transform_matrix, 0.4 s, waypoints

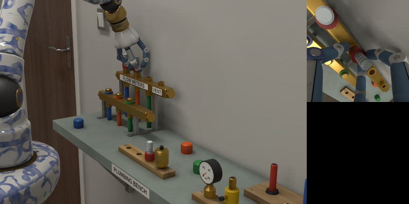R 642 -13 203, 37 -15 -92, 0 -99 16, 31, tips 0 -25 147, 10 20 144, -15 19 145. Base. Camera -686 -931 541, 81 52 -28, 54 -84 0
matrix: 0.931 0.002 0.366 0.642 0.062 -0.987 -0.151 -0.013 0.361 0.163 -0.918 0.203; gripper: 0.031; thumb: 0.000 -0.025 0.147; index: 0.010 0.020 0.144; middle: -0.015 0.019 0.145
base: 0.000 0.000 0.000

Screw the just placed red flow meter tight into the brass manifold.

matrix: 0.712 0.597 0.368 0.643 0.680 -0.718 -0.151 -0.012 0.174 0.358 -0.917 0.202; gripper: 0.039; thumb: 0.000 -0.026 0.147; index: 0.024 0.015 0.147; middle: -0.024 0.013 0.146
base: 0.000 0.000 -0.001
